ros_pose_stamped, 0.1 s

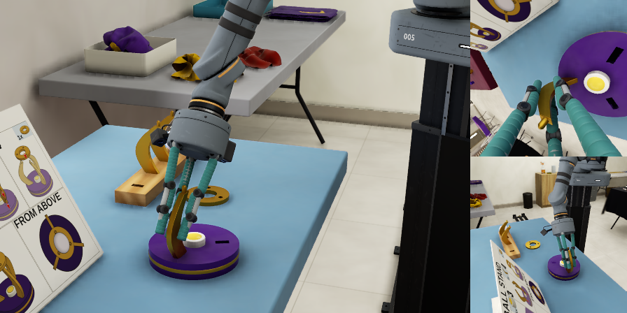R 717 -82 84, 54 22 -81, -47 -73 -51, 28. Camera 1404 788 614, -65 -68 -34, -73 69 2
pose: {position: {x: 0.7171, y: -0.0823, z: 0.0841}, orientation: {x: -0.900, y: 0.310, z: -0.232, w: 0.201}}
gripper: {position: 0.0276}

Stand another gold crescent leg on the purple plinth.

pose: {position: {x: 0.7161, y: -0.0824, z: 0.0851}, orientation: {x: -0.900, y: 0.309, z: -0.234, w: 0.197}}
gripper: {position: 0.0375}
